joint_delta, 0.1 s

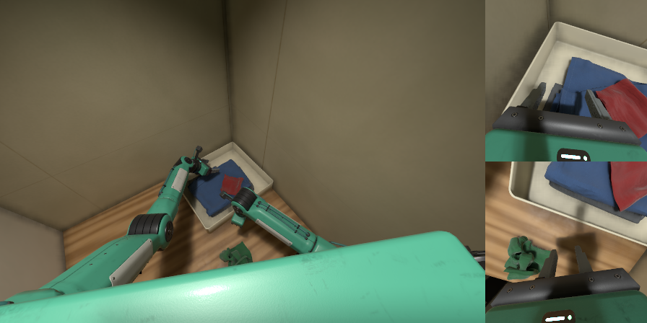R joints 10 13 -46 100 16 -92 -11, 425 -48 115, 7 6 -100, 85 -52 3, 36. L joints 37 -4 -4 33 46 -45 -72, 762 66 85, 45 -56 -70, -79 -62 -1, 80. Torso joints 921. Base. Head -9 52. Camera 130 -11 905, 61 -9 -79, -15 -99 0

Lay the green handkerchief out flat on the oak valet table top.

R472504493508491500326500 L501500500498501501499500 B500500500 E501501
